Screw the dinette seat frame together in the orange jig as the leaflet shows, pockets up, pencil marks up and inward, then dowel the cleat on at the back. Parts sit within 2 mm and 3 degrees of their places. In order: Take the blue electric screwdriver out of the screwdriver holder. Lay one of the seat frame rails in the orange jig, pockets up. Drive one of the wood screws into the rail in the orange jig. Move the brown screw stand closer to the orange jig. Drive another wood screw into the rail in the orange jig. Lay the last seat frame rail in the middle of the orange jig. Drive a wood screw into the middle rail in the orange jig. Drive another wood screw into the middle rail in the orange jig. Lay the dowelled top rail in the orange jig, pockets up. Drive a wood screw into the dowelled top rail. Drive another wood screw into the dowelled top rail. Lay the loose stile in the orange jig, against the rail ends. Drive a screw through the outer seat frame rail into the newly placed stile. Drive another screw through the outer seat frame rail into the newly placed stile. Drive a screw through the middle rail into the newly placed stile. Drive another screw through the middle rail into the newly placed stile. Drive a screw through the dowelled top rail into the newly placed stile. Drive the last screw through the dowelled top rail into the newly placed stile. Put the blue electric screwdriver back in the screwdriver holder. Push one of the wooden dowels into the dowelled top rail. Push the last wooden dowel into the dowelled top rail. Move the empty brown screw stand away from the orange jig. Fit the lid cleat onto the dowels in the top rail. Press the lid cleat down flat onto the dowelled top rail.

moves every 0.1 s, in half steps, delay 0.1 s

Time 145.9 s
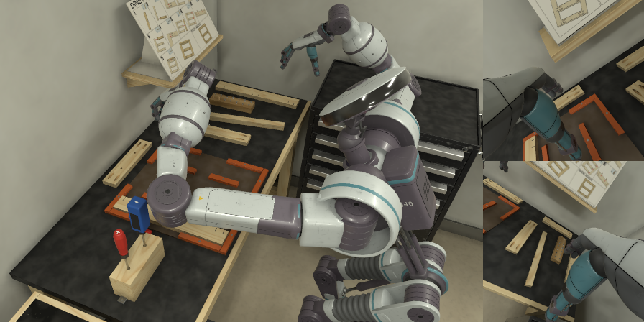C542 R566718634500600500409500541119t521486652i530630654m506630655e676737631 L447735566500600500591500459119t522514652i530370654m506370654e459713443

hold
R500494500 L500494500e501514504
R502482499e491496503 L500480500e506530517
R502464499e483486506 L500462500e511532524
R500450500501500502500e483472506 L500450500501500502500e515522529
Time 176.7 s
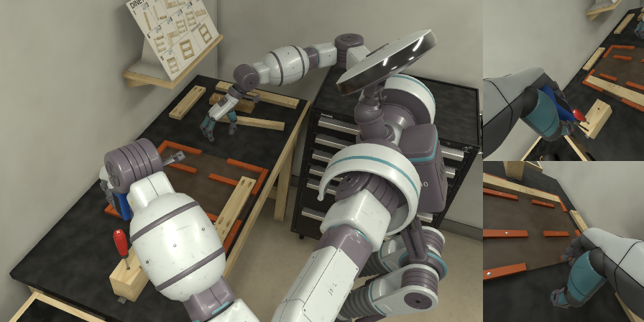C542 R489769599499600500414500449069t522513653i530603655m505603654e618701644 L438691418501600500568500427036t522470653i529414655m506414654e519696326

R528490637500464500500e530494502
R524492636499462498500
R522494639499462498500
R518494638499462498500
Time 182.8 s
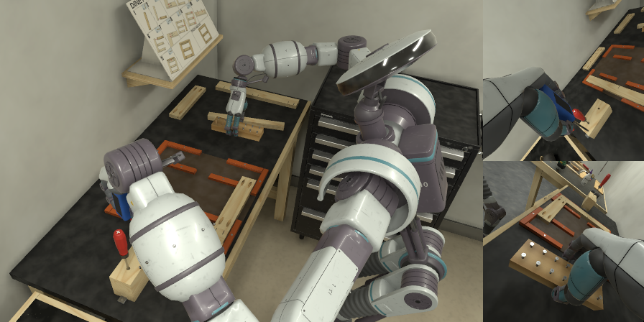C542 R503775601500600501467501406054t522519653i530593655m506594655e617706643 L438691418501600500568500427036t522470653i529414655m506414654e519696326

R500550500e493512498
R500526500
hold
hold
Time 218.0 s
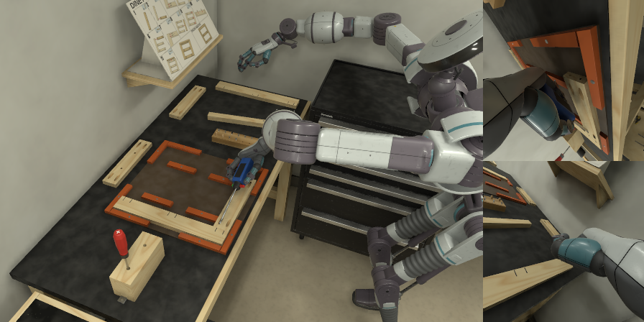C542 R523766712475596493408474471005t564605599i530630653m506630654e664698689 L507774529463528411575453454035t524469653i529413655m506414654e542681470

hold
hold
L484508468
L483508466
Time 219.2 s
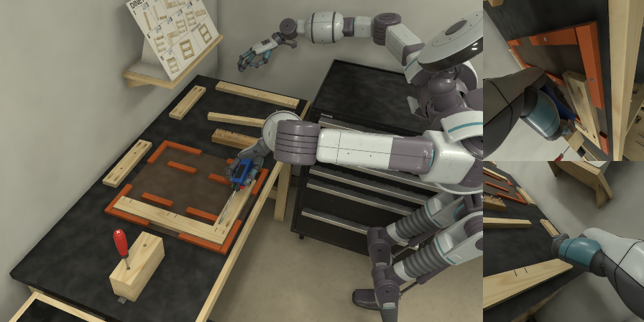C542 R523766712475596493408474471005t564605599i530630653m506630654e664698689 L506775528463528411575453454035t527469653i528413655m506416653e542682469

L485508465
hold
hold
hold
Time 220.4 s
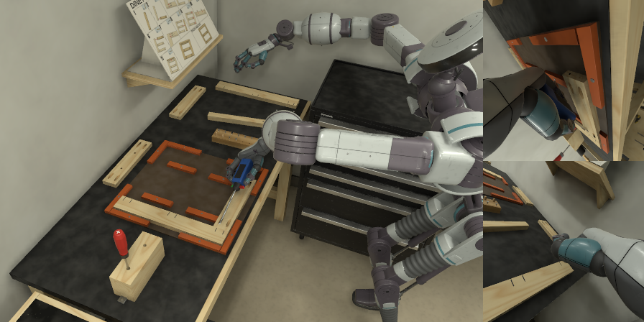C542 R514766706475597495406474477005t564605599i530630653m506630654e659699688 L507773529464527411576452455035t525469653i529412655m506414654e542681471

R401504444501526502500 L519446542499502498500t500465489e504474524
R396504442501528502500 L513428519501502497500e504456494
R392498437501530504500 L503414484507502495500e505440454
R393500432503530503500 L499416456512502493500e505442420
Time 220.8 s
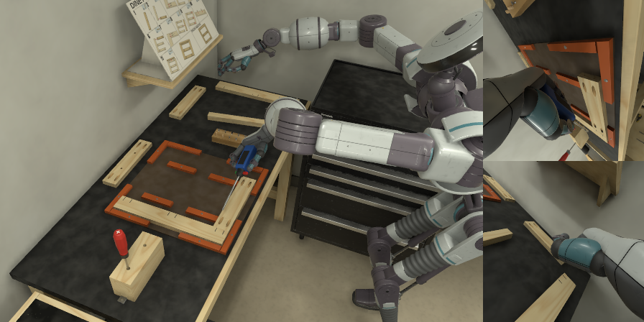C542 R494767695473596499404473496005t564605599i530630653m506630654e644699686 L510760535463529412574452453035t525469653i529412655m505414654e543673471

R399502432503530503500 L491420427516502492500e509442384
R406504434503530503500 L489426410520502491500e515450360
R412510434503530501500 L486428397521502488500e529452340
R415516429503534503500 L486426386523502487500e544460327
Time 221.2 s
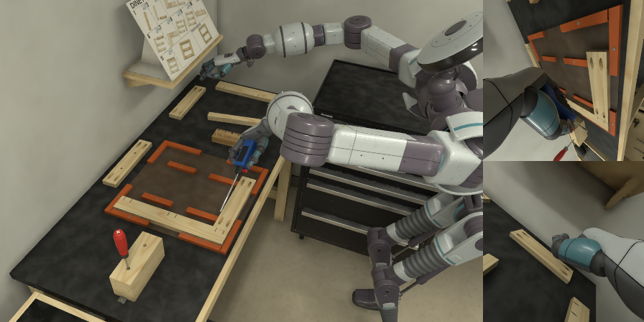C542 R474768681473596505405473516005t564605599i530630653m506630654e626700680 L508745518463543417570454445035t524469653i529412655m505414654e547661444

R425530434503534503500 L486430378525502487500e559474315
R437530448502526506500 L482422375525504487500e574478318
R453544470503516503500 L486428373525504487500e587488324
R462554495503508501500 L487426375525502487500e597500333
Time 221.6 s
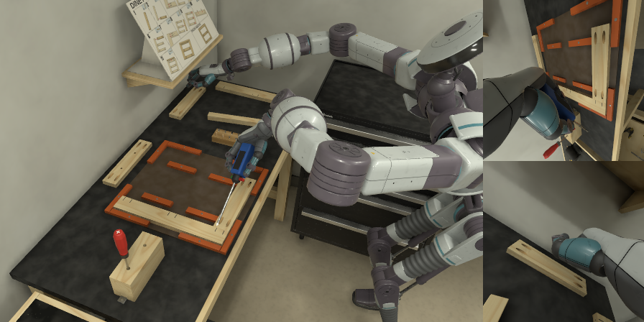C542 R460776670473596511410471533005t564605599i530630653m506630654e612706672 L505729489466562429563459434035t524469653i529412655m505414654e562657407

R465550510500504500500 L487428375525502487500e602514348
R464538519499502496500 L486430373525502487500e606522364
R462522518497500492500 L488430373525502487500e608522380
R467514514498500488500 L490432372525500487500e602526399
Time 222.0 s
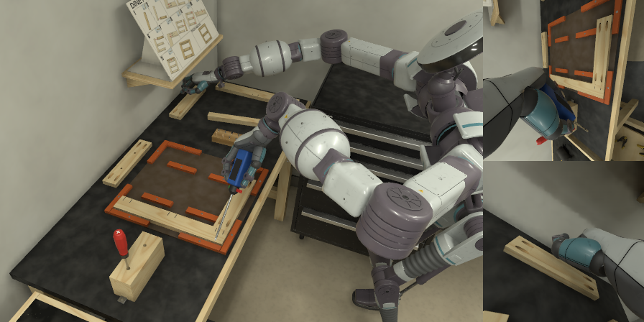C542 R453783673477597510410475534005t564605599i530630653m506630654e602709665 L503717467470575441558465426035t524469653i529412655m505414654e584661378

R477508508497500491500 L492432371525500487500e598528413
L494432370524500485500e591532427
R499502504 L496434372524500485500e583528440
L499434373525500487500e572528453
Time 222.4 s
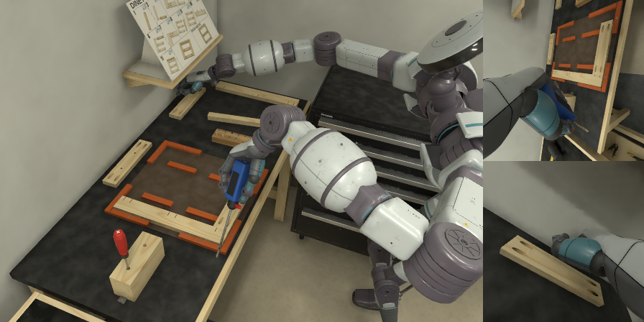C542 R450784674481598508409479535005t564605599i530630653m506630654e597709661 L503704441478587456555474420035t524469653i529412655m505414654e604667362

R500498500500500500500 L498434371525500487500e563522462
L500440370524500485500e551520471
L501440368522498486500e539514479
L504442369522498486500e531510485
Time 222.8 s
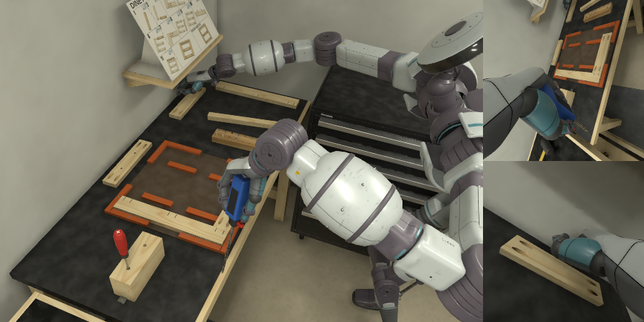C542 R450784674481598508409479535005t564605599i530630653m506630654e597709661 L503692414485595473552484416035t524469653i529413655m505414654e615672355

L504442369525498487500e520506491
L504442369525498487500e511498496
L505450373522498486500
L504452382521500486500
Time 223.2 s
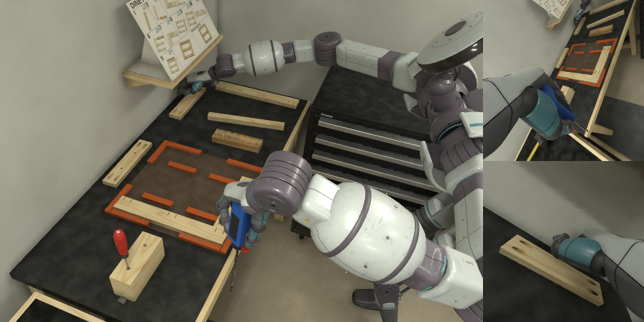C542 R450784674481598508409479535005t564605599i530630653m506630654e597709661 L505680388494599492552496415035t524469653i529413655m505414654e619672354

L503464403515500488500
L503474431510498492500
L503484461504498494500
R501500502 L501490485
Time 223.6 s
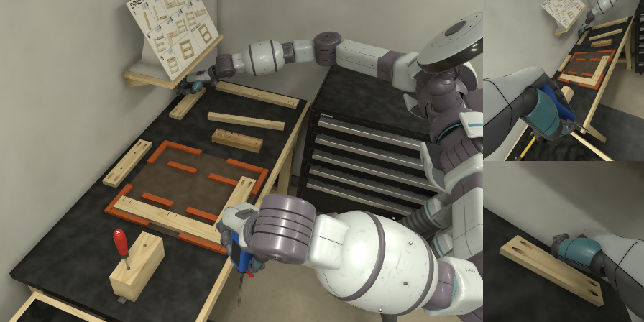C542 R450784673481598508409479535005t564605599i530630653m506630654e597709661 L507675372499600502552502415035t524469653i529413655m505414654e616671355

hold
hold
hold
hold
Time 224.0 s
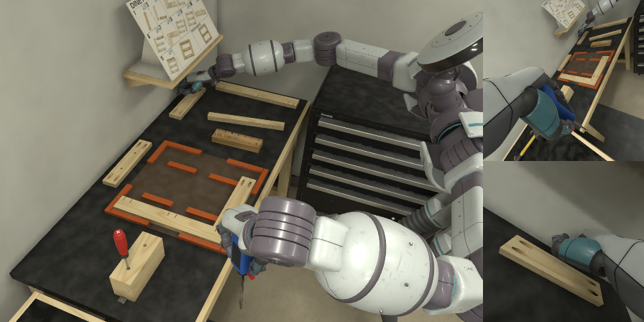C542 R450784674481598508409479535005t564605599i530630653m506630654e597709661 L507675372500600501552501415035t524469653i529413655m505414654e615671356

R502514499
R503530501
R504536501
R508528497
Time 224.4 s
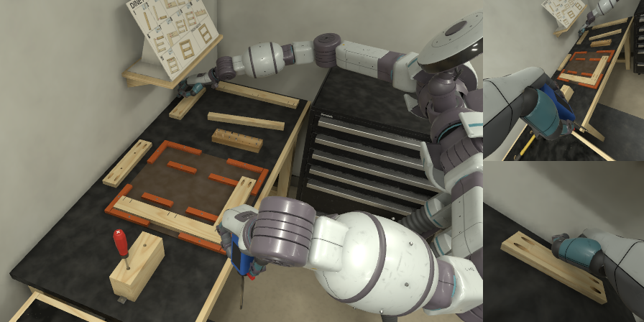C542 R451789674481598508409479535005t564605599i530630653m506630654e597711660 L507675372500600501552501415035t524469653i529413655m505414654e615671356

R516516492
R524504491
R519484493
R508470499
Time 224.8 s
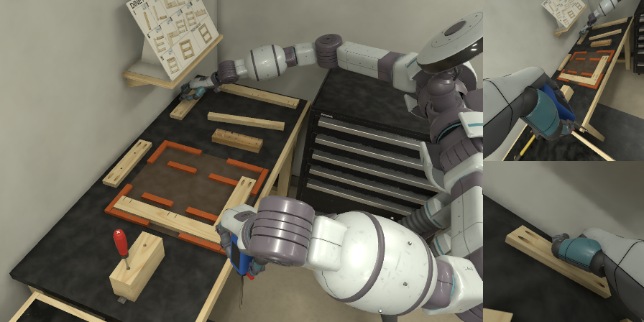C542 R455789672481598508409479535005t564605599i530630653m506630654e601712663 L507674372500600501552501415035t524469653i529413655m505414654e615671356

R496466499499500498500i500499500
R490472502499500496500
R484476502498500494500
R477478502497500492500i500500501e468482477
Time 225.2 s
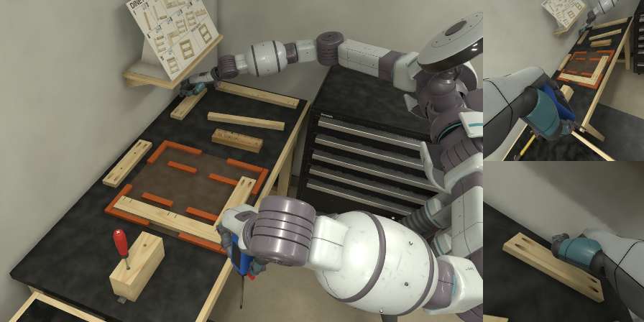C542 R453784672483598508408481535004t564605599i530629653m506630654e599709662 L507675372500600501552501415035t524469653i529413655m505414654e615671356

R474482503497500491500i500499501
R472484504497500491500i500500501
R481490500
R494496500499500498500
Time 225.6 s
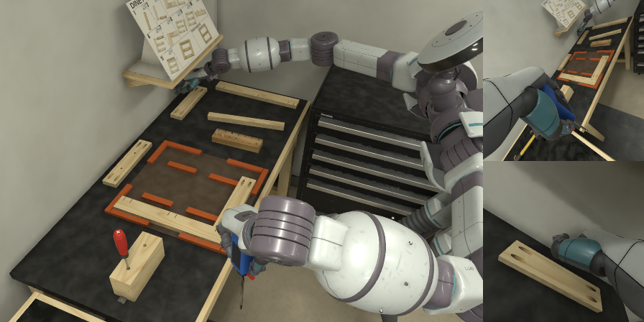C542 R448781672489599505407488535004t564605599i530629654m506630654e591707656 L506675372500600501552501415035t524469653i529413655m505414654e616670356

hold
hold
hold
hold
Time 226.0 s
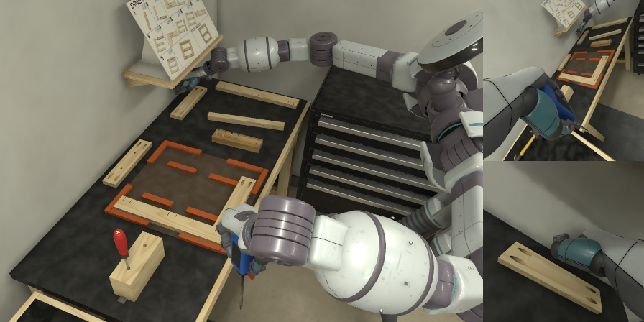C542 R448781673489599505407488535004t564605599i530628654m506630654e592707656 L507674372500600501552501415035t524469653i529413655m505414654e615670356

Rt507472527i500497500m500495500
Rt487436550i500493501m500492501
Rt455413549i500491500m500489500
Rt451433529i500495499m500489501
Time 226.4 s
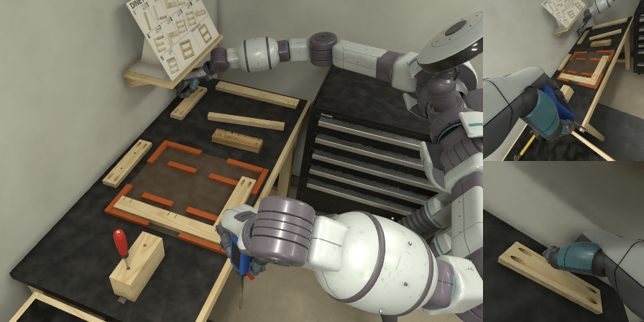C542 R448781673489599505407488535051t556549646i529619657m506622655e592707656 L506675372500600501552501415035t524469653i529413655m505414654e615670356

Rm500489500
Rt489485500i500496499m500489500
Ri500493500m499489500
Rt499498500i500490500m499495500
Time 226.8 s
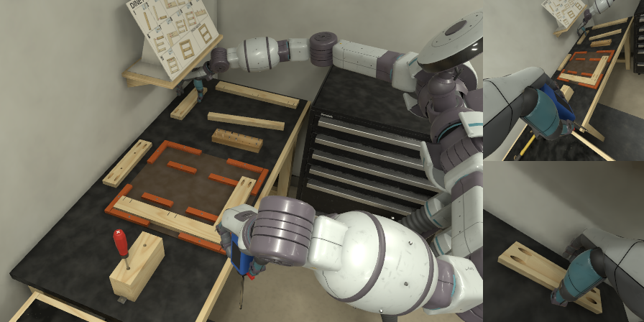C542 R448781673489599505407488535078t522512654i529613655m506608655e592707656 L507675372500600501552501415035t524469653i529413655m505414654e615670356

Rt500499500i500490500m500495500
Rt500502500i500498500
Ri500498500
Rt500502500
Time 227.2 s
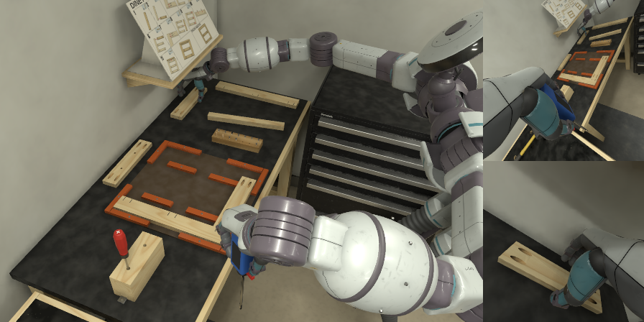C542 R448781673489599505407488535072t522512654i529606655m506603655e592707656 L507675372500600501552501415035t524469653i529413655m505414654e615670356

Rt500513499i500490499m500495499
Rt500501500i500500499m500499500
Rt500503500i500499500m500499500
Rt500494500i500503500m500502500
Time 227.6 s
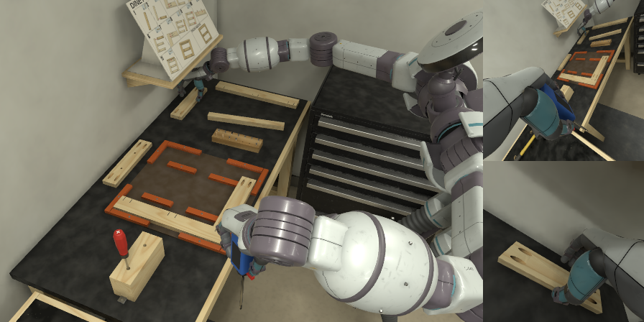C542 R448781673489599505407488535065t522517653i529602655m506601654e592707656 L507675372500600501552501415035t524469653i529413655m505414654e615670356

hold
hold
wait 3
R498500501
hold
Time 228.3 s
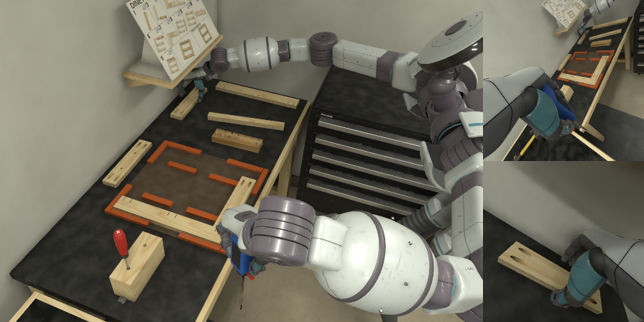C542 R448781673489599505407488535069t521514653i529602654m506602654e591707656 L507675372500600501552501415035t524469653i529413655m505414654e615670356

hold
R497504503499500498500
R489510506499500496500
R485518505498500494500
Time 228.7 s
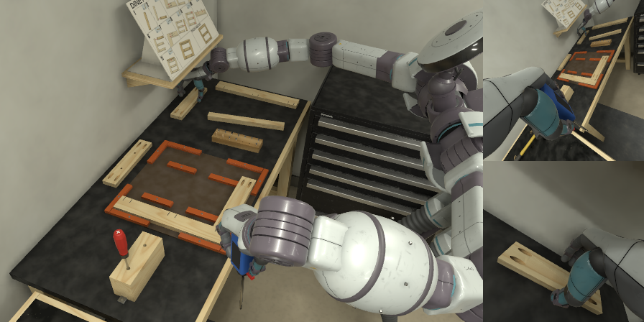C542 R447781673490599505407489535069t521514653i529602654m506602654e589708654 L507675372500600501552501415035t524469653i529413655m505414654e615670356

R489524504497500491500
R494524502495502487500
R496522501495502487500
R498518501497500491500
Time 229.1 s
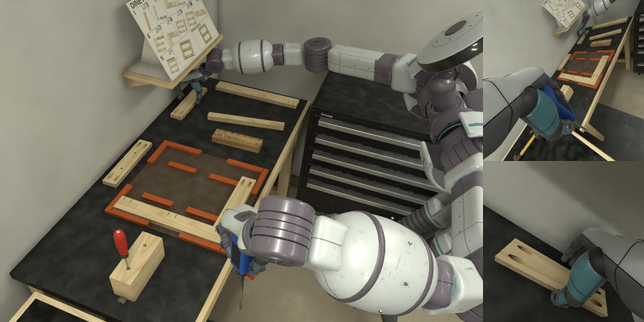C542 R446786674497600502407497536069t522514653i529602654m506602654e582710645 L506675372500600501552501415035t524469653i529413655m505414654e615670356

R500510500
hold
hold
hold
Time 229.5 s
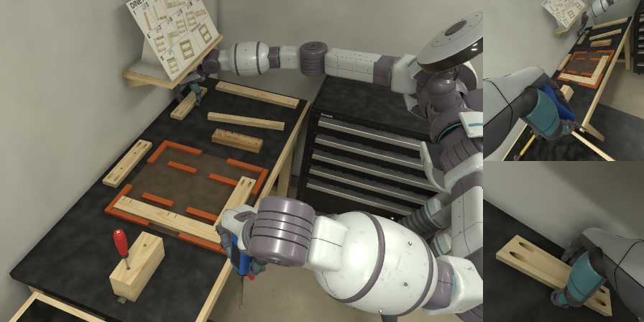C542 R446788674500600501407500536069t522514653i529602654m506603654e580711643 L506675372500600501552501415035t524469653i529413655m505414654e615670356

hold
Rt500504500i500496500m500497500
Rt500506500i500495500m500495500
Ri500495500
Rt500504500i500495500m500495500
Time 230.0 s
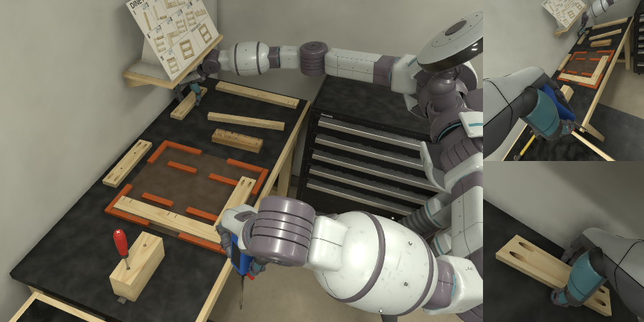C542 R446788674500600501407500536061t522517653i529598654m506599654e580711643 L506675372500600501552501415035t524469653i529413655m505414654e615670356

Rt500499500i500495500m500495500
Ri500495500
Ri501500500m500496500
Rt500507500i500497500m500499500
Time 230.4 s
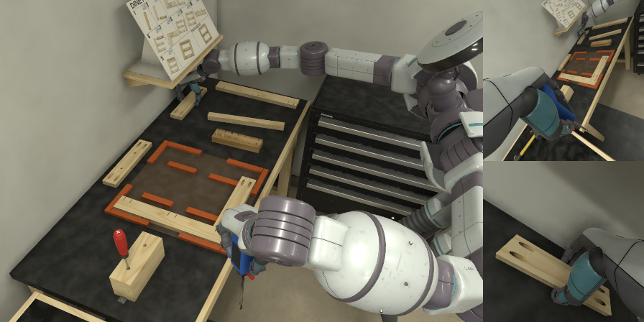C542 R446788674500600501407500536057t522517653i529594655m506594654e580711643 L506675372500600501552501415035t524469653i529413655m505414654e615670356

Rt501522497i500490498m500496499
Rt502534493i500480496m500492498
Rt503535492i500478495m500489497
Rt503536491i500476494m500486496
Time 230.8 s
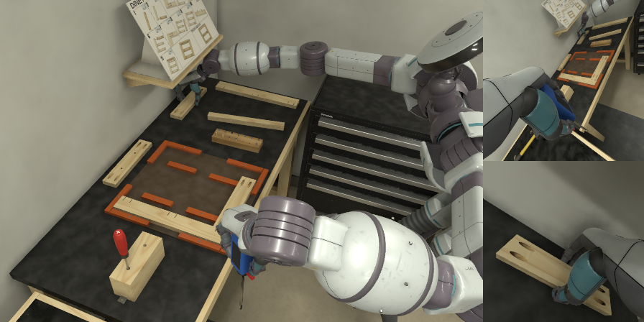C542 R446788674500600501407500536052t522521653i530593654m506594654e580711643 L507675372500600501552501415035t524469653i529413655m505414654e615670356

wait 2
Rm500487497
R502490499501500502500
R506474498502500506500
R514462497507500512500
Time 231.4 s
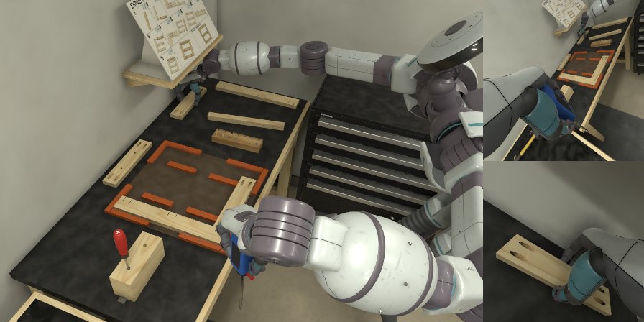C542 R446785673498600502407497536052t522521653i530593654m506593654e583710646 L506675372500600501552501415035t524469653i529413655m505414654e615670356

R524460496510500522500e572470582
R536466489509500524500e581472583
R548474480506500521500e582480574
R547470477503500514500
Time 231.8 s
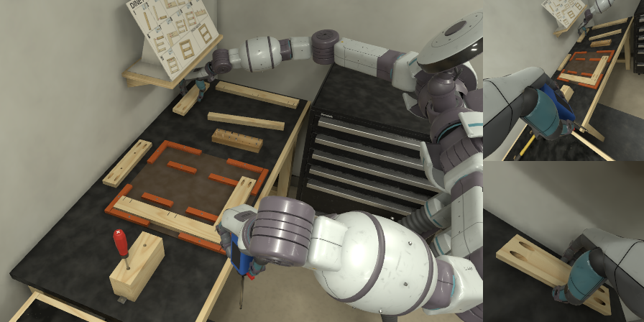C542 R452779672483598509408481535052t522521653i530593654m506593654e598705662 L507674372500600501552501415035t524469653i529413655m505414654e615671356

R542460481
R530450472
R522456456497498497500
R513472425498498494500e501484502
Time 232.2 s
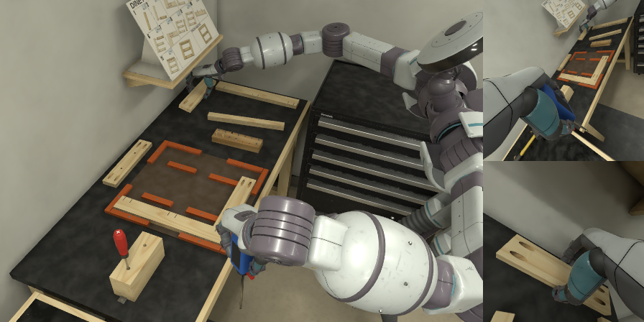C542 R459770665481598509409479535052t522521653i530593654m506593654e607701669 L507675372500600501552501415035t524469653i529413655m505414654e615671356

R505484396498500494500e481488490
R499494373498498494500e467494480
R497500363497498492500e463498473
R498500360497498492500e454500468
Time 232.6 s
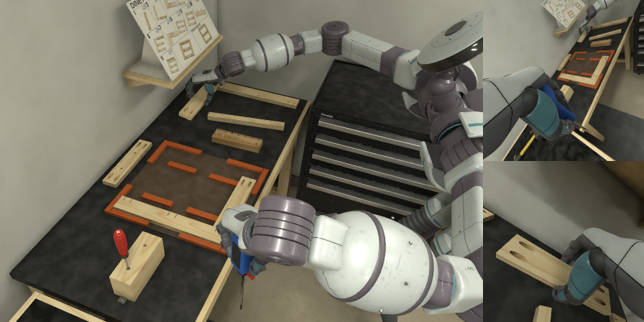C542 R460769641484598507408483535052t522521653i530593654m506593654e602700666 L506675372500600501552501415035t524469653i529413655m505414654e615671356

R498498360497500492500e453500464
R501500361497500492500e449500459 Le502496499
R498496360498500494500e447498453
R498498360498500494500e445500448
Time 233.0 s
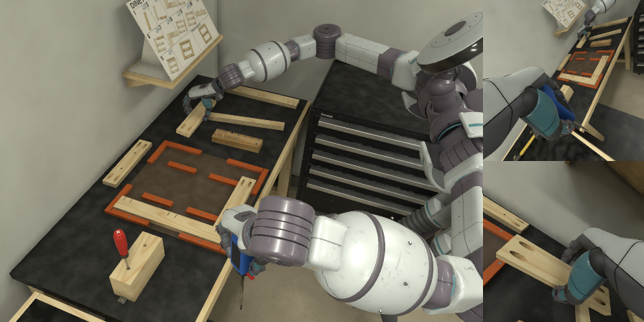C542 R460768612488599505407487535052t522521653i530593654m506593654e592700657 L506674372500600501552501415035t524469653i529413655m505414654e616670356

R498500360497500492500e440502441
R498498360e441502438
R499498362498500494500e442500434
R499498362498500494500e442502427
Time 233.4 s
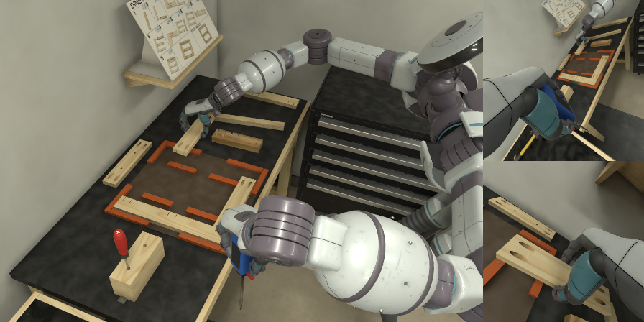C542 R461769583492600504407491535052t522521653i530593654m506593654e580700645 L506675372500600501552501415035t524469653i529413655m505414654e616670356

R499498362498500494500e442502421
R501500361498500494500e445506418
R498498360498500494500e447502413
R500500364498500494500e450502408
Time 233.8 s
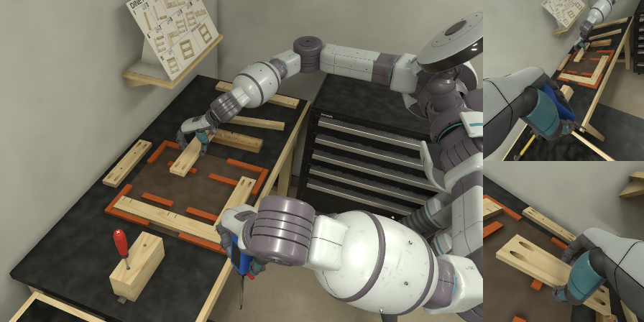C542 R461769554497600502407496536052t522521653i530593654m506593654e569701627 L506675372500600501552501415035t524469653i529413655m505414654e616670356

R499502368498500494500e453504406
R500514389e464510417
R500530417499500498500e477518436
R499538449497500499500e487522458
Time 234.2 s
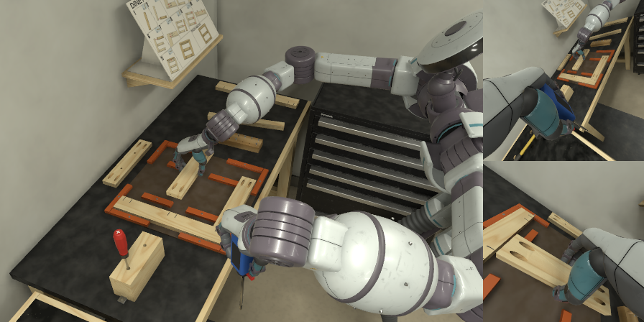C542 R462773529500600501407500536052t522521653i530593654m506593654e561703610 L506675371500600501552501415035t524469653i529413655m505414654e616670356

R500544477e494524477
R500536494
R500516500
hold
